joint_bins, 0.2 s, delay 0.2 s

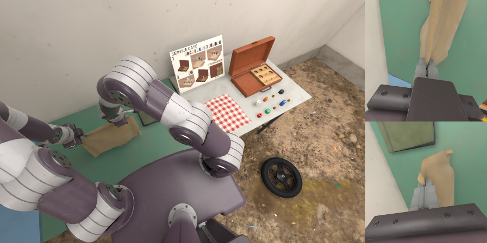R joints -44 46 -1 102 -43 21 -10, 451 117 241, 37 2 -93, -93 -6 -37, 4. L joints 24 36 -2 130 -57 -8 -52, 431 324 239, 35 3 -94, -93 -6 -35, 7. Torso joints 819. Base. Camera 1 -23 895, 42 -19 -89, -40 -92 0

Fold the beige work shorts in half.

138 119 129 132 114 125 130 0 114 125 120 128 122 133 148 15 128 128 128 128
